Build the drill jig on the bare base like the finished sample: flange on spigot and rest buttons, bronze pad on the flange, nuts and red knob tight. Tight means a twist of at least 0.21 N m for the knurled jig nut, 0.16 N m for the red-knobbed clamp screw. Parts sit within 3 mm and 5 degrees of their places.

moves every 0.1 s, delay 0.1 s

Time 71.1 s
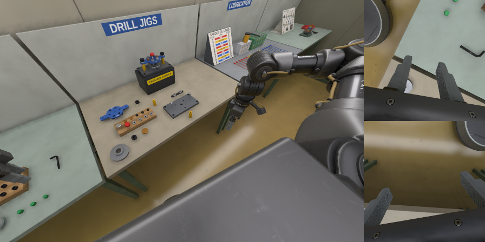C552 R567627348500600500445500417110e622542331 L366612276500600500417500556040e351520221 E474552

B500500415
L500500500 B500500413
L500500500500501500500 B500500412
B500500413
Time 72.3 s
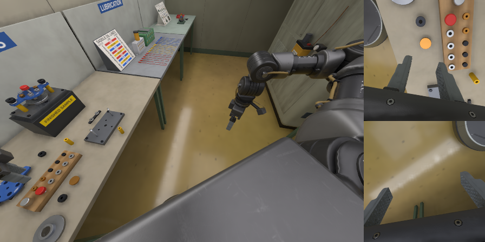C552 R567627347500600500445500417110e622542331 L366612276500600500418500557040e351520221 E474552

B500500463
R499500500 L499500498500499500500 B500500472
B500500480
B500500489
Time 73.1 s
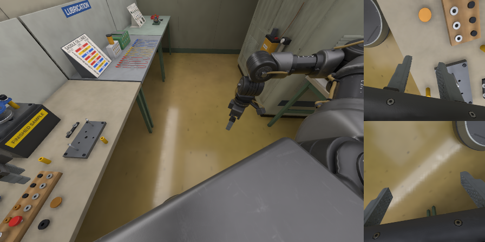C552 R566627348500600500445500417110e621542333 L365612276500600500417500556040e351520221 E474552

R498501504 B540500501
B548500501
B555500500
B561500500
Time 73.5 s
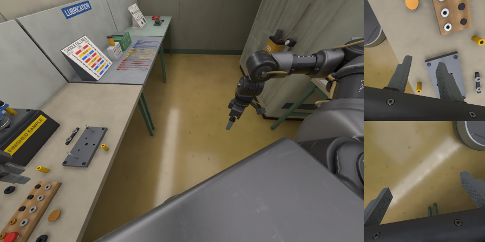C552 R566627348500600500445500417110e621542332 L365612276500600500417500556040e351520220 E474552

B567500500
B571500500
B573500500
B573500500
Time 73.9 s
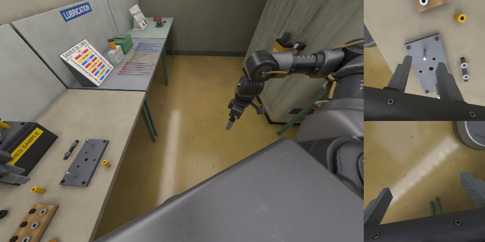C552 R566627348500600500445500417110e621542332 L365612276500600500417500556040e351520221 E474552

B571500500
B567500500
B563500501
B556500501
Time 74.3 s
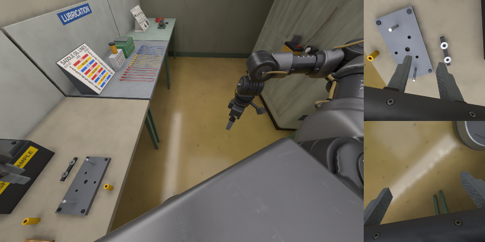C552 R566627348500600499445500417110e621542332 L366612276500600500417500556040e351520220 E474552

B550500500
B541500500
B532500500
B521500500
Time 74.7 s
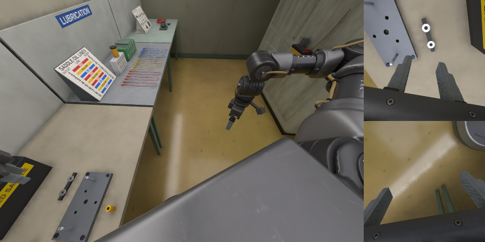C552 R566627347500600499445499417110e622542331 L366612275500600500417500556040e352520220 E474552

B510500500
R501499497501500500500 B503500503
B500500511
B500500523
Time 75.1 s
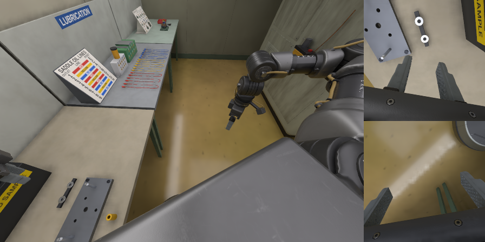C552 R566627348500600500445500417110e621542331 L366612275500600500417500556040e351520220 E474552

B500500535
L498501500 B500500545
R498499501 B500500553
B500500561
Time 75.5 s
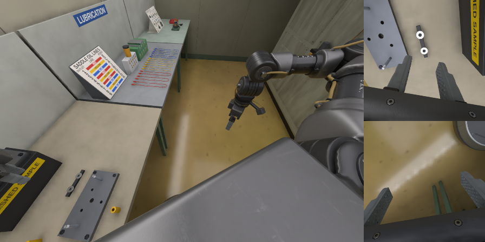C552 R566627348500600500445500417110e621542332 L365612275500600500417500556040e351520220 E474552

L500500498 B499500569
B500500575
R499500500 B500500580
L499500499 B500500582
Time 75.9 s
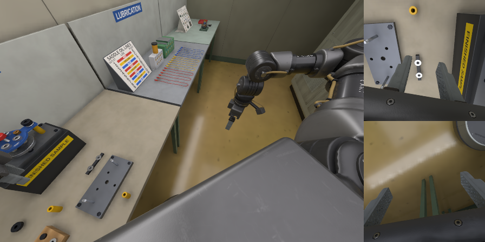C552 R566627348500600500445500417110e621542332 L365612275500600500417500556040e351521220 E474552

B500500584
B500500584
B500500583
B500500580
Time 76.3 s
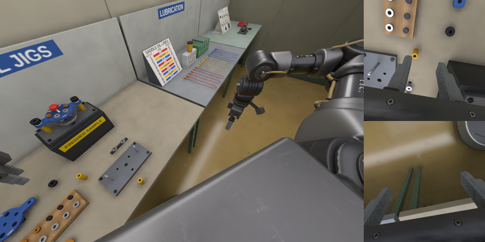C552 R566627348500600500445500417110e621542332 L365612275500600500417500556040e351521220 E474552

B500500576
B500500569
B500500562
L501499501 B500500554
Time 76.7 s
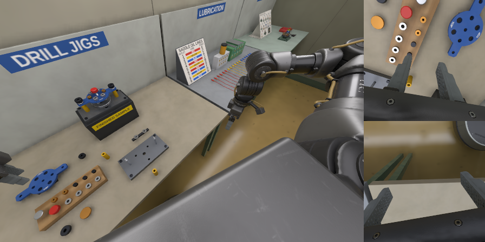C552 R566627348500600500445500417110e621542332 L365612275500600500417500556040e351521220 E474552

R501500499 B500500544
B500500535
L501500501 B500500523
R501500500 B500500512
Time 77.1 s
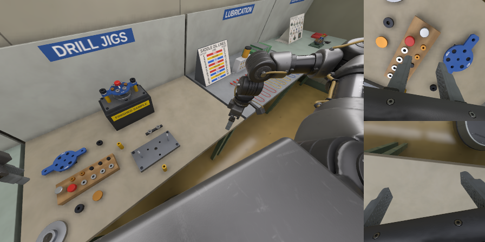C552 R566627348500600500445500417110e621542332 L365612275500600500417500556040e351520220 E474552

R502500500 L501500501
hold
hold
hold
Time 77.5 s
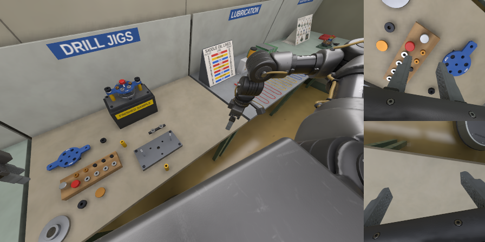C552 R566627348500600500445500417110e621542332 L365612276500600500417500556040e351520220 E474552

L500500500
hold
hold
hold
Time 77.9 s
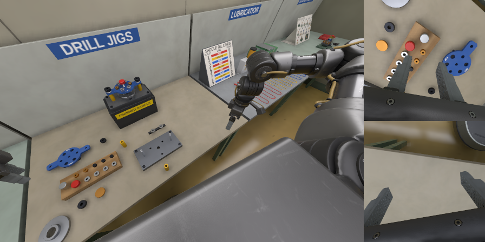C552 R566627348500600500445500417110e621542332 L366612276500600500417500556040e351520221 E474552

E509500
E533501
E567503
E601504
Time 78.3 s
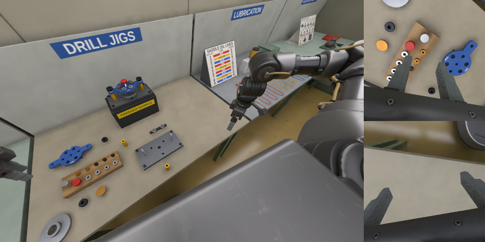C552 R570627345500600500442500419110e625542328 L367612280500600500419500559040e351520226 E476552

E626506
E637506
E633506
E613505
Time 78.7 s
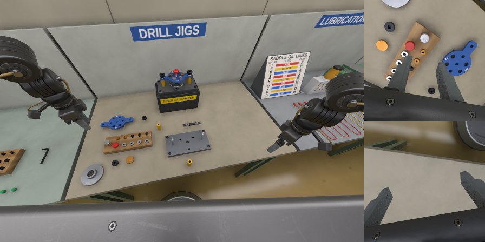C553 R614627303500600500412500453110e655541263 L403612335500600500454500589040e364520293 E503553

E580503
hold
hold
hold
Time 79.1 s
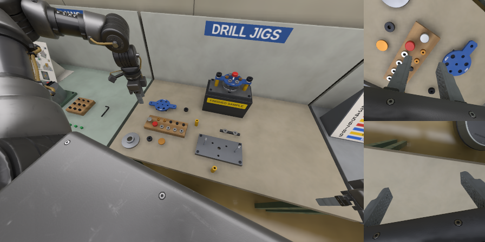C554 R633626253500600500400500491110e655541200 L451611364500600500492500600040e399520341 E526554

hold
hold
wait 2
L500506500
L500513500e499512504
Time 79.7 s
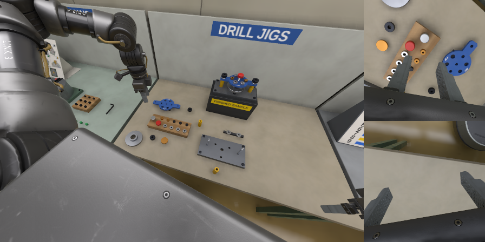C554 R634626250500600500400500493110e655541197 L455611366500600500494500600040e402520343 E527554

L500527500e500523508
L500539500e501528510
L500551500e503537512
L501554500e504543512
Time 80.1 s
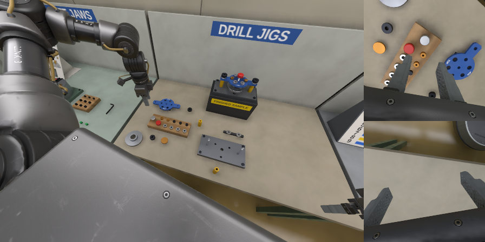C554 R634626250500600500400500493110e655541197 L455620366500600500494500600040e402526346 E527554

L501554500e503544510
L500548500
L500536500
L500522499501501500500
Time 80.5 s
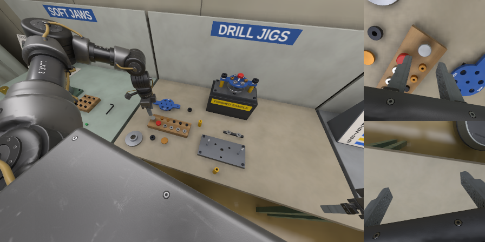C554 R634626250500600500400500493110e655541196 L455640366500600499494501600040e404542350 E527554

L501510500e501510501
L500504499
hold
hold
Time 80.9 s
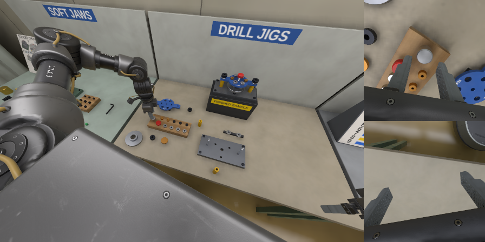C554 R634626250500600500400500493110e655541197 L455646366500600500495500600040e405546351 E527554

hold
L500506501
L500513501
L499520500
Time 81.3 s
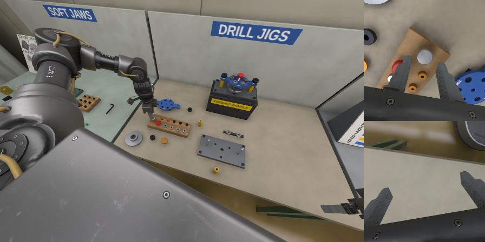C554 R634626250500600500400500493110e655541197 L455648366500600500495500600040e405546351 E527554

L499522500500499499500
L500521500
L500517500
L500510500
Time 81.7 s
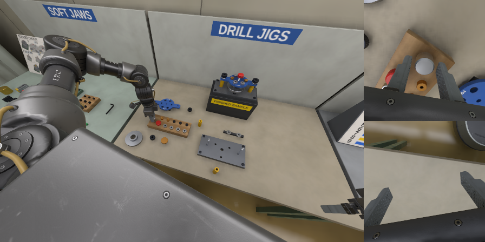C554 R634626250500600500400500493110e655541197 L455655366501600500494500600040e406551351 E527554

hold
hold
L500500500500500500460
hold
hold
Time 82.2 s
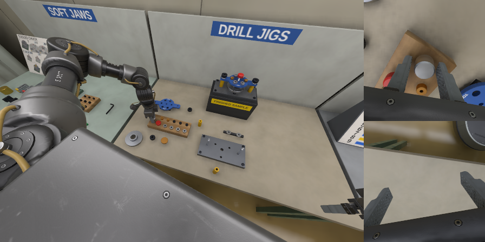C554 R634626250500600500400500493110e655541197 L455657366501600500494500600040e406553352 E527554

hold
hold
hold
L500494500
L500485500
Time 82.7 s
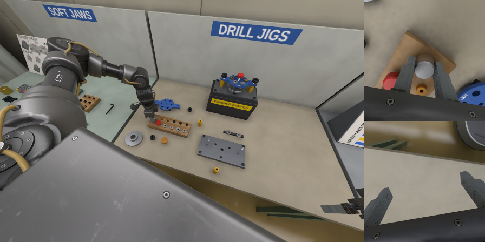C554 R634626250500600500400500493110e655541197 L455657366501600500495500600029e406553352 E527554

L502472499500500501500
L506462496e499477499
L520459490e509476503
L533463484e523477508
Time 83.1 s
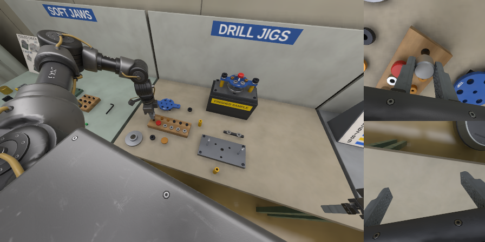C554 R634626250500600500400500493110e655541196 L456646365500600500494500600029e406547351 E527554

L546474478e536483513
L553485475e547489515
L554493473e553495514
L555493473e555495512
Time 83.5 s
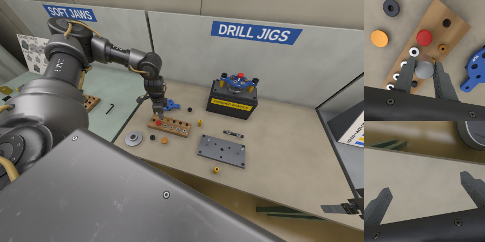C554 R634626250500600500400500493110e655541197 L473638357499600500494500600029e417541355 E527554

L555493472e557496509
L555493472e558497506
L555494472e560497502
L555493473e559497499
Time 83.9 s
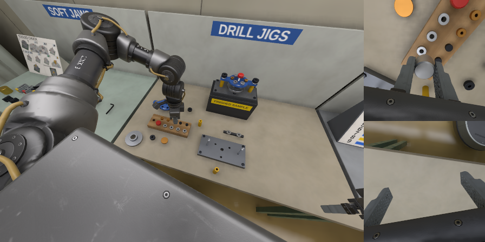C554 R634626250500600500400500493110e655541197 L494635346499600500494500600029e439540359 E527554

L555494473e560498495
L555493473500501499500e557495492
L554493473
L555492473
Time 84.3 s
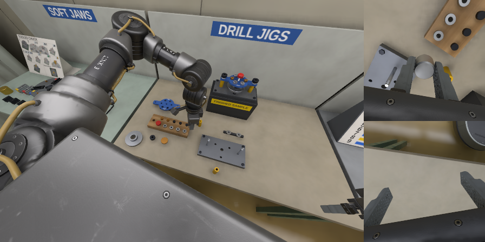C554 R634626250500600500400500493110e655541197 L515633336500600500495500600029e462539357 E527554

L554493473
L555494473
L554496473
L553499474e552501472
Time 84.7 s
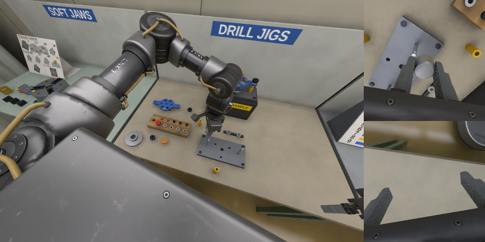C554 R634626250500600500400500493110e654541197 L536631326500600500495500600029e483538351 E527554

L546508477e544506474
L538518481e537515477
L526529487e526523484
L516534493e519525487
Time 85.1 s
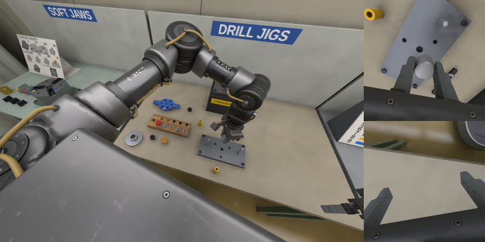C554 R634626250500600500400500493110e654541197 L553635318499600500495500600029e500541341 E527554

L508539497
L502539499
L500531500
L499522500500500500500
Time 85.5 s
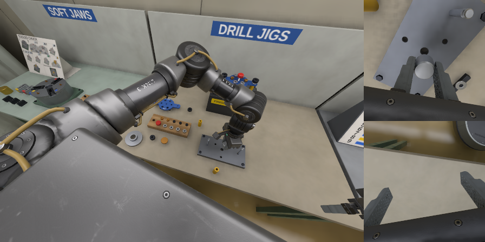C554 R634626250500600500400500493110e654541197 L556649316500600500495500600029e506551337 E527554

L500511500
hold
hold
hold
hold
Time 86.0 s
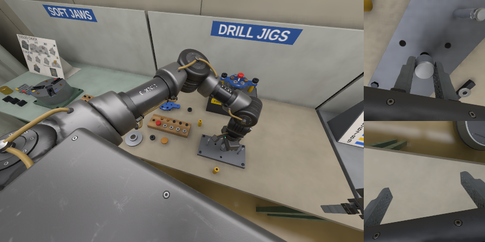C554 R634626250500600500400500493110e655541197 L556654316500600500495500600029e507556337 E527554

hold
L499499500
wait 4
L499501500
L499503500
L499505500
L500505500
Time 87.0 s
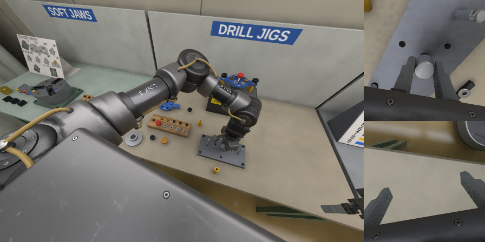C554 R634626250500600500400500493110e654541197 L556654316500600500495500600029e506556337 E527554

L500505500
L500505500
L499505500
L499505500
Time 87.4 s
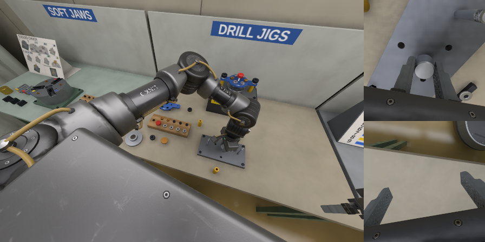C554 R634626250500600500400500493110e654541197 L556656316500600500495500600029e506558336 E527554

L499505500
L499505500
L499504500
L499503500
